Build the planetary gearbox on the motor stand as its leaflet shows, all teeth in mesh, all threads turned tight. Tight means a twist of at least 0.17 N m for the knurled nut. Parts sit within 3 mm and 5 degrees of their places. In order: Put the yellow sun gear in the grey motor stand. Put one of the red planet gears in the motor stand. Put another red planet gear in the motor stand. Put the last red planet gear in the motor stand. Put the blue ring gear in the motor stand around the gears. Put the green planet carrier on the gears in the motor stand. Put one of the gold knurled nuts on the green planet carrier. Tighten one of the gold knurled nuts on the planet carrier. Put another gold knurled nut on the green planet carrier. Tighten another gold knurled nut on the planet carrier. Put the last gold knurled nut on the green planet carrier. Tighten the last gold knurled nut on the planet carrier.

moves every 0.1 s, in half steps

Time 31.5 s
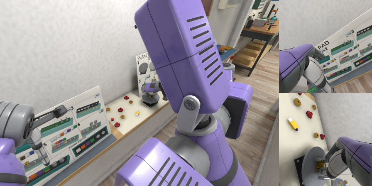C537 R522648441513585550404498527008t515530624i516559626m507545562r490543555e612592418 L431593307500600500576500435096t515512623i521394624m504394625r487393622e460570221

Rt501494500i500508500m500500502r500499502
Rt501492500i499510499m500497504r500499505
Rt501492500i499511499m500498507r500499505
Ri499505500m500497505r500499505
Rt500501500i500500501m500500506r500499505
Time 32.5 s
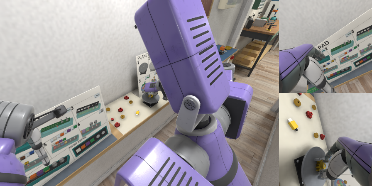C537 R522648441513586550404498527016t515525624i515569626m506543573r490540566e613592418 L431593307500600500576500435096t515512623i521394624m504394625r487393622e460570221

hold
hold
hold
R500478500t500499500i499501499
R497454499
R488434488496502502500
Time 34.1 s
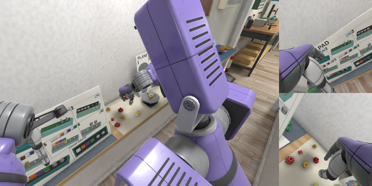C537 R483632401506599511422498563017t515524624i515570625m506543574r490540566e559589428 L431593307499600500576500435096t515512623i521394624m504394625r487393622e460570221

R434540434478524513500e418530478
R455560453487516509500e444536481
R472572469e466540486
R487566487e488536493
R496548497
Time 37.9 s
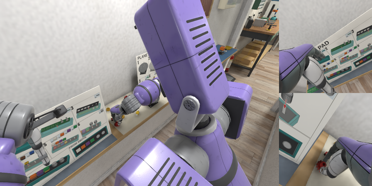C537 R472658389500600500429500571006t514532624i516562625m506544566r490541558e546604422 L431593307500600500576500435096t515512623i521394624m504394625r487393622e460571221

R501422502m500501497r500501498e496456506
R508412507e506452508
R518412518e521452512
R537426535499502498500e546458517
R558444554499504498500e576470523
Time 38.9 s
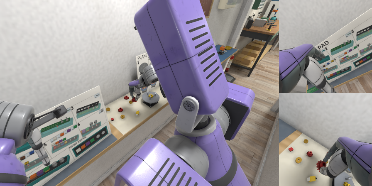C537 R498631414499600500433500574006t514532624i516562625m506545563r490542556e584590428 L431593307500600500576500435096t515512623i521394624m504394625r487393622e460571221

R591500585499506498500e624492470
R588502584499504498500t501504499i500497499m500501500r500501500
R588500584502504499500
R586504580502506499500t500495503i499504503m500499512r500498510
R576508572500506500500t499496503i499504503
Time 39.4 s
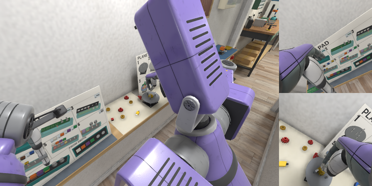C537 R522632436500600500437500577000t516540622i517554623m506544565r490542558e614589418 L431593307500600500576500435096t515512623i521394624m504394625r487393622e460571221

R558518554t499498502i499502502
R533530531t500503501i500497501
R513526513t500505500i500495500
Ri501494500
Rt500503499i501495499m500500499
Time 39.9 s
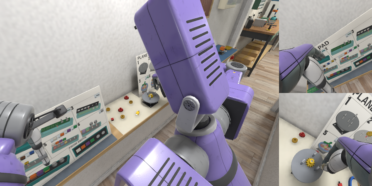C537 R531637444500600499437500578000t515541625i516554626m506544575r490540566e621589413 L431593307500600500576500435096t515512623i521394624m504394625r487393622e460571221

R500500500t501507497i502492497m500500498r500500499
R494500501500510500500t501503498i501496498
R484500503500528500500t500491501i499510501m500500499
R474502506500546500500t500478501i498522501m500500501r500500501
R468502507500558500500t500475501i498523500
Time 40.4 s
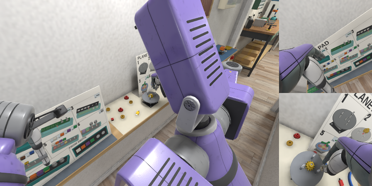C537 R528637445500600499454501589004t515533625i516561626m506544573r490540565e615590417 L431593307499600500576500435096t515512623i521394624m504394625r487393622e460570221

R465500506500564500500i499518499
R463500507502568499500
R461502508501570497500
R461502508501568497500i500501500e399506530
R463502507500568500500
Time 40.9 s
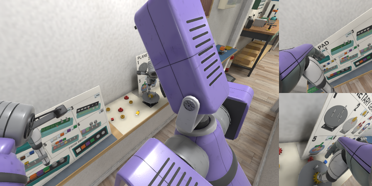C537 R518637447500600499514501599031t515515625i515579625m506544574r490541566e590593427 L431593307499600500576500435096t515512623i521394624m504394625r487393622e460570221

R465500506500566500500e406496513
R470502506501558497500e414486507
R474500506501546497500e432476502
R484500503500528500500e462480501
R496500500500512500500e482488500
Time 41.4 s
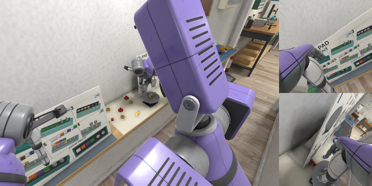C537 R511637448500600500557500582031t515515625i515579625m506544574r490541566e571590429 L431594307500600500576500435096t515512623i521394624m504394625r487393622e460570221

R500500500
hold
Rt500502500i501500500m499498500r500498499
Rt500506500i502495500m499499501r499500503
Rm500501503
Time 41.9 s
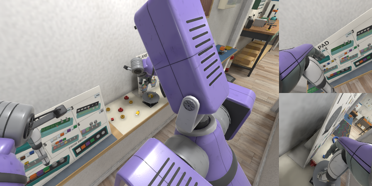C537 R511637448500600500558500581026t515518625i516576625m506542574r490540567e571589429 L431593307500600500576500435096t515512623i521394624m504394625r487393622e460571221

Ri502495500m500501503r499500503
Ri502497500m500501503r499500503
Rm499501503r499500503
Ri502499500m499501503
Rm500501503r500501503
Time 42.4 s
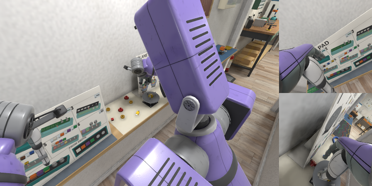C537 R511637448500600500558500581023t515521625i519572625m505544580r488540572e571589429 L431593307500600500576500435096t515512623i521394624m504394625r487393622e460571221

Ri502500500m500501503r500501503
Rm500501503r500501503
Rm500501503r500501503
Rm500501503r500501503
Rm500502503r500501503
Rm500500502r500500502
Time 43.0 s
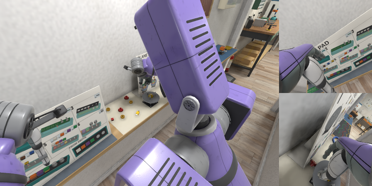C537 R511637448500600500558500581024t515521625i521572626m505547585r488542577e571589429 L431593307500600500576500435096t515512623i521394624m504394625r487393622e460571221

Rm501498500r501498500
Rm500502503r500501503
Rm500502503
Rr499501503
Rm500502503r500501503
Rm500502503r500502503
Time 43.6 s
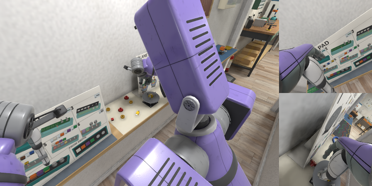C537 R511637448500600500558500581024t515521625i521572626m505548589r488542581e571589429 L431593307500600500576500435096t515512623i521394624m504394625r487393622e460571221

Rm500502503r500502503
Rm500502503r500502503
Rm500502503r500502503
Rm500502503r500502503
Rm499502503r500502503
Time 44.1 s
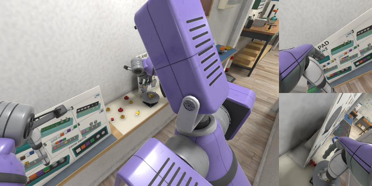C537 R511637448500600500558500581026t515521625i521572626m505552594r488545586e571589429 L431593307500600500576500435096t515512623i521394624m504394625r487393622e460571221

Rm500503503r500502503
Rm500505505r500504505
R502504504504504498500m500509508r500507508
R503512510510510493500m500509507r500507508e484490499
R503518514512514488500m500510507r500508507e472482498
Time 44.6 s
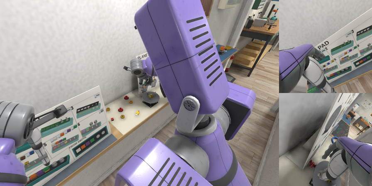C537 R511639449502600503561496579031t515521625i521572626m505561603r488552595e569588429 L431593307500600500576500435096t515512623i521394624m504394625r487393622e460571221

R502518517513516487500m500510506r500509507e462480496
R503518516513518487500m500511506r499510506e464484495
R503516516514518488500m500512505r499510506e466488494
R503516516514516488500m500512504r499511505e463492494
R503516516513516489500m500513504r500511505e461494493
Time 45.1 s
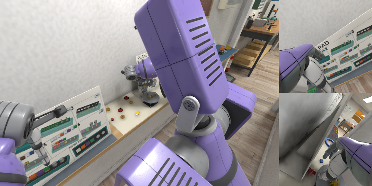C537 R513643454515598514571479567039t515521625i521572626m505578612r487567605e560585427 L431593307499600500576500435096t515512623i521394624m504394625r487393622e460570221

R502512513509510491500m500513503r500512504e475498495
Rm500513502r499512503e487498497
Rm500514501r499513502
Rm500514500r499513502
Rm500514499r499513501
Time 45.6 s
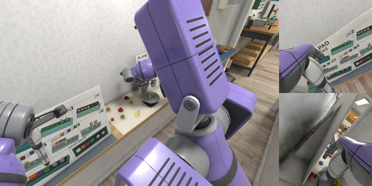C537 R513645456520597517573474563050t515521625i521572626m505599615r486586610e556584427 L431593307499600500576500435096t515512623i521394624m504394625r487393622e460571221

Rm500514498r499514500
R500504500m500511499r499514499
R498514501500502500500m500508500r499513498e492496497
R496524502m500506500r500510499e485496496
R494528501m500506500r500507500e489500496
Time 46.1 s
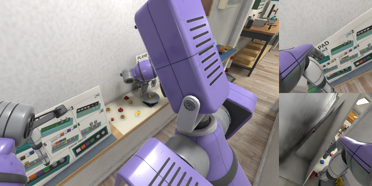C537 R513648456520597517573474563058t515521625i521572626m505616614r485607609e554584426 L431593307500600500576500435096t515512623i521394624m504394625r487393622e460571221

R498530501m500505500r500505500
R498526501m500505500r499505500
R500526500m500505500r499505500
R501524497m500505500r500505500
R503524496m500504500r500505500
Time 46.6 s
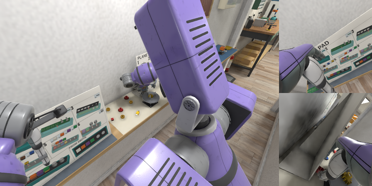C537 R512655456520596517574474563063t515521625i521572626m505624614r484615609e553587426 L431593307500600500576500435096t515512623i521394624m504394625r487393622e460571221

R502520499m500504500r500505500
R502518499m500504500r500505500
R502512499m500504500r500505499
Rm500505499r500505499
Rm500505499r499505499
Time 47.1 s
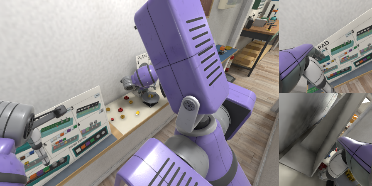C537 R513659456520597517573474563066t515521625i521572626m505632614r484625609e552589426 L431593307500600500576500435096t515512623i521394624m504394625r487393622e460571221

Rm500505499r499505499
R500500500m500502500r500501500
R500506500499500503500m500502499r500502499
R500512500m500502499r500502499
R500510500r500502499
Rt500499500
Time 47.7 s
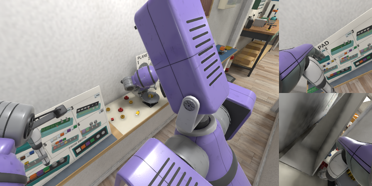C537 R513660456519597516574475563069t515521625i521572626m505637612r484629607e553590426 L431593307500600500576500435096t515512623i521394624m504394625r487393622e460571221

Rm500501500r500501500
hold
Rt501505500i501498500m500501499r500501500
Rt500503501m500502499r500502499
Rt501507500
Rt501508499i500498500m500501500
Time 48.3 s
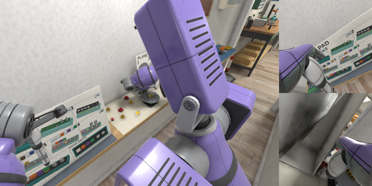C537 R513660456519597516574475563065t516525625i522570625m505640611r484632606e552590426 L431593307500600500576500435096t515512623i521394624m504394625r487393622e460571221

Rt501508499i500498500m500501500r500502499
Ri500498500
Ri500498500m500502499
Rt500503500i500498500m500502499r500501499
Rt500503500i500498500r500501499
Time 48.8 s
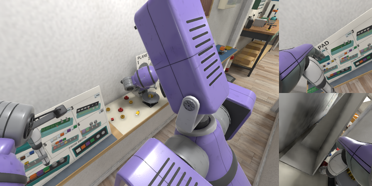C537 R513660456519597516574475563057t517532625i522567625m504642610r484634605e553590426 L431593307500600500576500435096t515512623i521394624m504394625r487393622e460571221

Rt501504500i500498500m500502499
Ri500498500m500502499
Rt501504500i500498500
Rt502504500m500502499
R499500498500498500500t503505499i500498500m500502499
R496498491502492499500t504506499m500502499
R490496485503488496500t503505499m500502498
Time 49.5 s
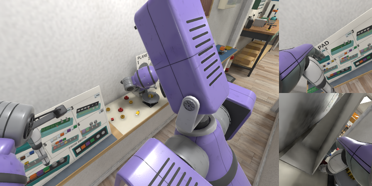C537 R512660455519597517572474564054t519538625i522566626m504646608r484634605e553590426 L431593307500600500576500435096t515512623i521394624m504394625r487393622e460571221

R484496481503484496500t502502499m500502498
R481496480503480496500t500497500m500502498
R481496480503480496500t500496500e489488496
R480496478503480496500t499496500
R478496478504480498500t498498500i500499500
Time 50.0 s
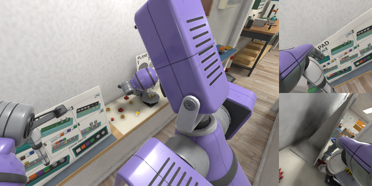C537 R508659450518595523559470575056t520536624i522565626m504649606r484634605e550588425 L431593307499600500576500435096t515512623i521394624m504394625r487393622e460570221

R478498478502482499500t498500500
R474492479498488501500t498501500
R471486478495492503500
R472476474493494504500
R473470469492496506500
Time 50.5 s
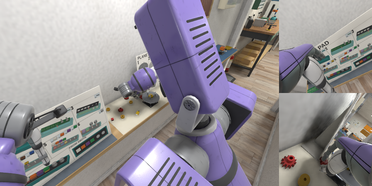C537 R500656444515596523551473582055t518536624i522564626m504649606r484634605e547586424 L431593307500600500576500435096t515512623i521394624m504394625r487393622e460570221

R474474457490496507500e491480495
R475482445487496506500e482470491
R476488438489496505500e476470487
R475494436489496505500
R479500439491496504500e477492489
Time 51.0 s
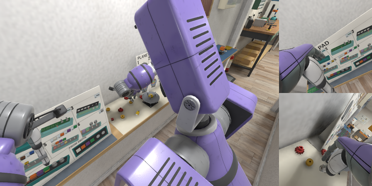C537 R493651429508599515549483586055t518536624i522564626m504649606r484635605e543580422 L431593307499600500576500435096t515512623i521394624m504394625r487393622e460570221

R483508444493496504500e473488486
R484508445495496503500e472486485
R485510447495496503500
R489512454495498503500
R491510464495498503500
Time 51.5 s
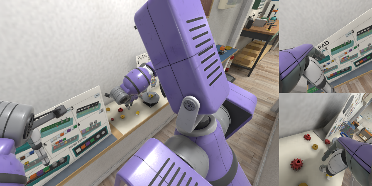C537 R489654414505599510546489588055t518536624i522564626m504649606r484635605e536580418 L431593307500600500576500435096t515512623i521394624m504394625r487393622e460570221

R494504479
hold
hold
Rt499498501i499501500m500499501r500499502
Rt499493501i499502500m500501500r499500500
Rr500501500
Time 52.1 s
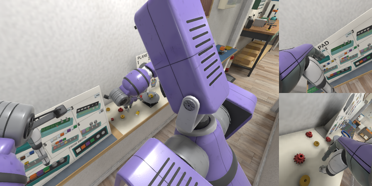C537 R488654412504600508546491588060t517532625i521565626m504649606r483634605e535580418 L431593307500600500576500435096t515512623i521394624m504394625r487393622e460571221

Rt500495500i500502500m500501499r500502499
Rt500495500i500502500m500502498
Rt500494500i500502500r500502499
Rt499493500i500502500r500502498
Rt499493500i500502500m500501499r500502498
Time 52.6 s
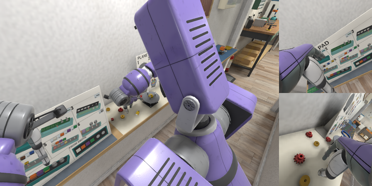C537 R488654412504600508546491588071t516524625i521568626m504651604r483638603e535580418 L431593307500600500576500435096t515512623i521394624m504394625r487393622e460571221

Rt499493500i500502500m500501499r500502499
Rt499493500i500502500r500501500
Rt499495499i500502499m500501499r500501500
Ri500502499m500501499r499502498
Rt500498500i500502500
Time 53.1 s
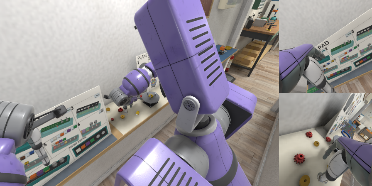C537 R488654412504600508546491588081t515516624i521571625m504653602r483640602e535580418 L431593307500600500576500435096t515512623i521394624m504394625r487393622e460571221

R501500502t500499500i500507500r499505496
R504488513498502501500
R510476529498506501500t500501500i500505500r500503497
R515462544498510501500r500500499
R518456556498512501500t500501500e537460511
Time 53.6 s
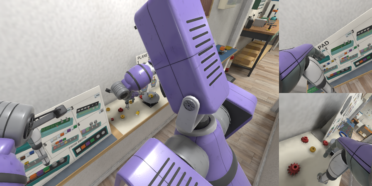C537 R491648419504600507551492586085t515516625i521578625m504653602r482644598e539578420 L431593307500600500576500435096t515512623i521394624m504394625r487393622e460571221

R524458566498514501500e538454508
R527468569498514501500e543468510
R533482571498514501500e542486513
R534492574498514501500
R534498573500514500500
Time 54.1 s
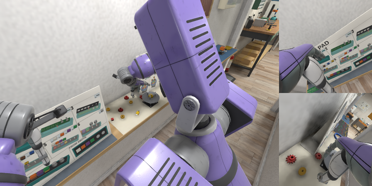C537 R499642438503600504561495579084t515516624i521578625m504653602r482645597e551571423 L431593307500600500576500435096t515512623i521394624m504394625r487393622e460571221

R535504570500514500500
R532512556
R530516543500504500500
R526518530
R520518522
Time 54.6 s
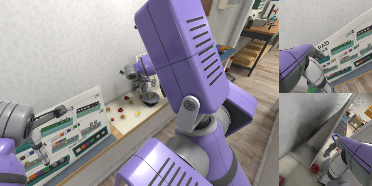C537 R507646450504600503566495575084t515516624i521578625m504653602r482645597e559574426 L431593307500600500576500435096t515512623i521394624m504394625r487393622e460571221

R511512513
hold
hold
hold
R501514497501500502500t501495500r500500501
R502528499
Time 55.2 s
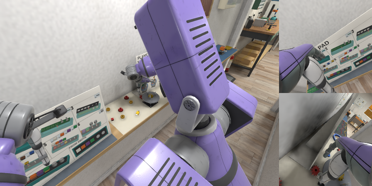C537 R508648451503600504566495575085t515515624i521578625m504653602r482645597e560576426 L431593307500600500576500435096t515512623i521394624m504394625r487393622e460570221

R503534501r501500500
R501532502t501497500r500501499
R500530500r500501499
R501528497t501498500r499500500
R502526499t502497500r500501498
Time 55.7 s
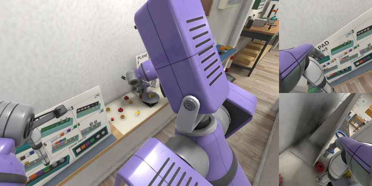C537 R508657451503600504566495575091t517510624i521578625m504653602r482646597e559580427 L431593307500600500576500435096t515512623i521394624m504394625r487393622e460570221

R502520499t503497500
R500516500t503497500r501500500
R500514500t503497500r500499502
R500508500t503497500
Rt503496500r500499501
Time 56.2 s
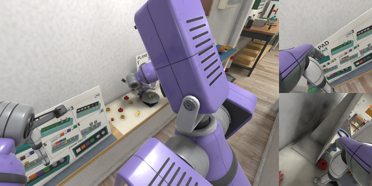C537 R508661451503600504566495575096t522505624i521578625m504653602r482646597e558582427 L431593307500600500576500435096t515512623i521394624m504394625r487393622e460570221

Rt503495500r500502498
Rt503495500r500502498
Rt501495499i500496500r500502498
Rt500495500i502497501r500502498
Rt500506502r500502498
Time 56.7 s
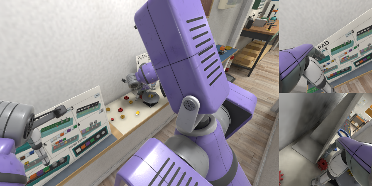C537 R508661451503600504566495575096t525498624i521575626m504653602r482646596e558582427 L431593307500600500576500435096t515512623i521394624m504394625r487393622e460570221

Rt501511503i502497501
Rt498511503
Rt497512502i500497500r500502498
Rt495512501i499497500
Rt494512501
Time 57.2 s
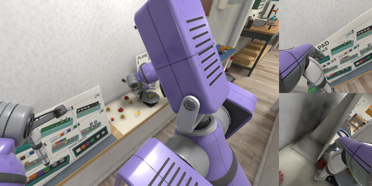C537 R508661451503600504566495575085t522513628i523572626m504653602r482648594e558582427 L431593307500600500576500435096t515512623i521394624m504394625r487393622e460570221

Ri499497500r500499501
Rt496505500i500497500r500498502
Rt497505500i500497500r500498503
Rt498503500i500497500r500498503
Rt499501500i500496500
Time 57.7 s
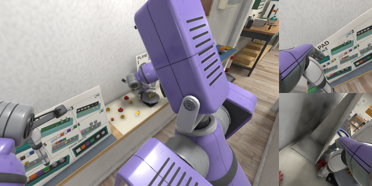C537 R508661451503600504566495575073t515522628i522567627m504653602r482647596e558582427 L431593307500600500576500435096t515512623i521394624m504394625r487393622e460570221

Rt500501500i500496500r500501499
R500498500t499499500i500495499
R497490499t498498500i499496499
R494482496504498498500t498499500r500502498
R489480492504494496500t499501500i499499500
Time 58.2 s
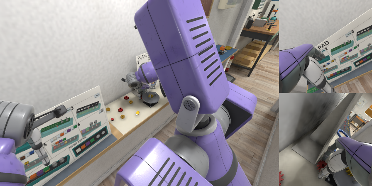C537 R508659451503600505566494575074t513519628i522563626m504653602r482647595e558582427 L431593307500600500576500435096t515512623i521394624m504394625r487393622e460570221

R485480487506490495500t501502500
R480482483506490495500r500502498
R479484479504490496500
R479480475503490496500e483480493
R479476470500488500500
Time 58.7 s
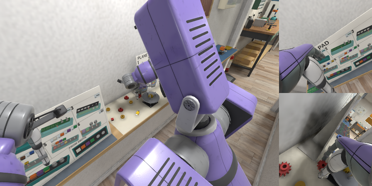C537 R503654446507599510558488581074t514520628i521564626m504653602r482649593e553578425 L431593307500600500576500435096t515512623i521394624m504394625r487393622e460571221

R479476466497486499500
R479478457496480497500
R479480448495472498500
R478482442494466496500
R482486444494460492500
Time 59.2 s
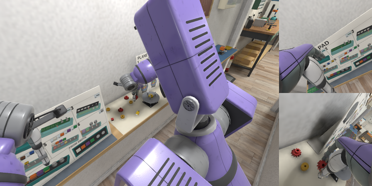C537 R497648434507599508539490592074t514520628i521564627m504653602r482649592e551574424 L431593307500600500576500435096t515512623i521394624m504394625r487393622e460571221

R483490448495450489500e497480495
R488496457494440487500e507476496
R490500467496434487500
R492502470497432484500
R491504469499434480500
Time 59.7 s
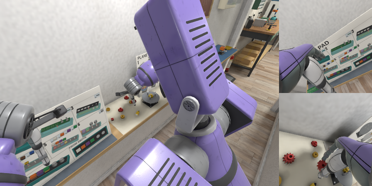C537 R494647423515598510483492598074t514520628i521564627m504653602r482649592e553570424 L431593307500600500576500435096t515512623i521394624m504394625r487393622e460571221

R488508466506438472500e479488490
R482514464516444465500e446482477
R481518465523450462500
R480524468527456460500
R480530469529466463500
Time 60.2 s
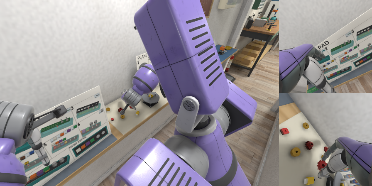C537 R491650415535586537435494576074t514520628i521564627m504653602r482649592e539568417 L431593307500600500576500435096t515512623i521394624m504394625r487393622e460570221

R483534475527480469500
R486532480525488474500
R489526483520494481500
R496514491511498490500e475522486
R499504498
